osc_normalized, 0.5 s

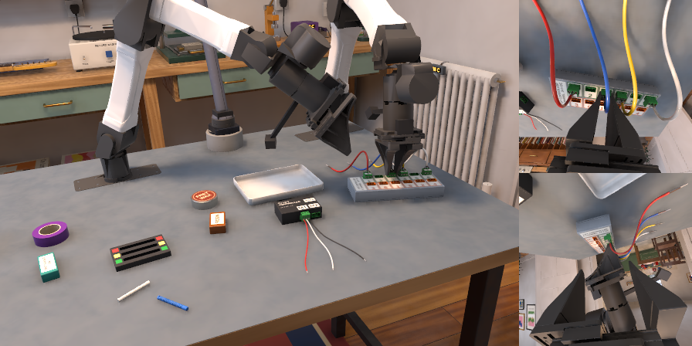R 398 109 111, 33 71 -63, -91 42 0, 75. L 430 213 41, 20 -9 -98, 41 91 0, 14. Camera 1099 -375 431, -84 36 -41, 42 91 -5

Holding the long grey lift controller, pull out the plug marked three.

[-0.009, 0.006, -0.107, -0.016, 0.004, 0.031, -1.00, 0.000, 0.000, 0.000, -0.001, 0.000, -0.004, 0.88]
